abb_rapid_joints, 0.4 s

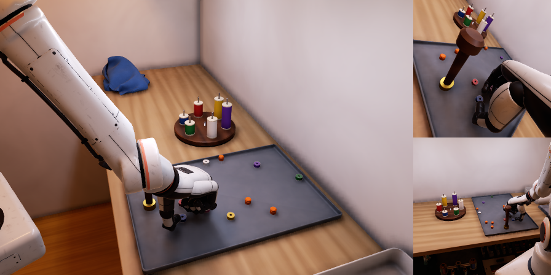R joints 45 16 132 66 38 -134, 468 -222 15, 3 1 -100, 98 22 3, 12, tips 24 43 155, 25 90 156, 8 62 106, -14 57 94, -31 55 85. Torso joints 521. Base. Camera 112 -676 603, 58 62 -53, 73 -68 1
MoveAbsJ [44.9,16.4,131.5,66.1,38.4,-134.1], vmax, fine, tool0;
g_MoveTo 11.8;
Set_thumb [24.2,42.8,154.8];
Set_index [24.9,90.1,156.3];
Set_middle [8.4,61.7,105.5];
Set_ring [-14.3,57.2,93.9];
Set_little [-30.6,55.3,84.8];
Set_torso [520.9];
Set_base [0.0,0.0,0.0];

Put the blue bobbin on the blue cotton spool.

MoveAbsJ [44.8,18.0,131.5,68.8,37.9,-136.9], vmax, fine, tool0;
Set_thumb [24.6,42.6,154.6];
Set_index [24.7,89.8,156.4];
Set_middle [8.2,61.7,105.7];
Set_ring [-13.9,57.3,94.0];
Set_little [-30.3,55.3,84.7];
Set_base [-0.2,-0.2,0.0];
